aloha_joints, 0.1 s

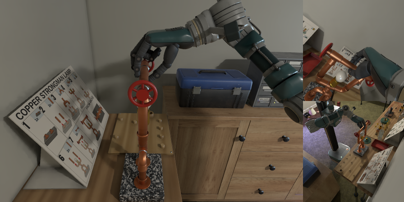R joints 144 51 -111 114 69 -71 70, 560 -161 1179, 45 -5 -89, 89 -6 45, 17, tips 16 29 125, 22 62 126, 6 62 125, -10 40 66, -22 39 59. Torso joints 575. Base. Camera 592 259 1327, -11 -88 -46, -99 11 3
[2.507, 0.895, -1.941, 1.992, 1.209, -1.238, 1.216, 0.18, 0.016, 0.029, 0.125, 0.022, 0.062, 0.126, 0.006, 0.062, 0.125, -0.010, 0.040, 0.066, -0.022, 0.039, 0.059, 0.575, 0.000, 0.000, 0.000]

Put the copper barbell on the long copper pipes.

[2.494, 0.902, -1.945, 2.012, 1.188, -1.236, 1.236, 0.03, 0.017, 0.042, 0.121, 0.021, 0.055, 0.123, 0.005, 0.055, 0.122, -0.010, 0.040, 0.066, -0.021, 0.040, 0.059, 0.575, 0.000, 0.000, 0.000]
